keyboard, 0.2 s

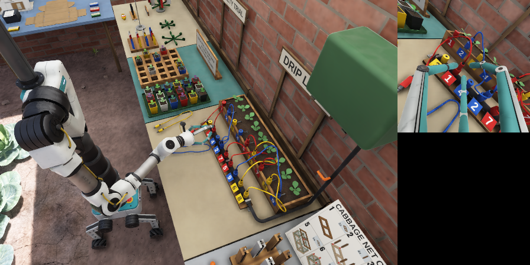R 50 1061 856, 73 29 62, 67 -9 -74, 34, tips 0 -24 199, 20 12 200, -20 12 199. Base. Camera 1156, -1 79 62, 100 1 0

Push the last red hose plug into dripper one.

> a18 r5 s14 k7 e1 j10 x1
